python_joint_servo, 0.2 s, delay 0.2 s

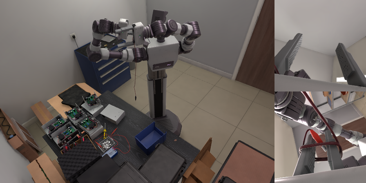R joints 144 69 -70 102 -48 54 40, 334 -196 1633, 29 94 -18, -14 -15 -98, 21. L joints 137 -7 -92 56 -4 21 52, 467 -349 1677, 14 -99 0, 10 1 99, 75. Torso joints 820. Camera 1339 -362 2102, -73 7 -68, 18 98 -9
right.servo_j([2.519, 1.205, -1.229, 1.785, -0.833, 0.936, 0.692])
right.gripper.move(0.021)
left.servo_j([2.388, -0.130, -1.614, 0.981, -0.065, 0.363, 0.901])
left.gripper.move(0.075)
torso.move(0.820)

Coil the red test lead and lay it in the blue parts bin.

right.servo_j([2.696, 1.135, -1.416, 1.701, -1.199, 0.965, 0.392])
left.servo_j([2.601, -0.094, -1.765, 1.121, -0.130, 0.175, 0.786])
